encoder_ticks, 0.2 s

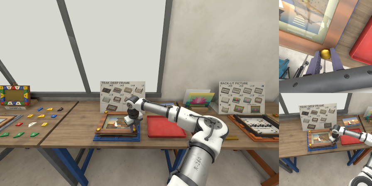R joints 50 96 -93 110 94 -85 26, 709 41 71, 0 0 -100, 56 -83 0, 26. Torso joints 668. Base. Camera 260 1 621, 86 1 -51, 1 -100 0
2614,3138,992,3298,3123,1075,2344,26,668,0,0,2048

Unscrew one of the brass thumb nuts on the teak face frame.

2614,3135,997,3299,3122,1070,1981,21,665,0,0,2048
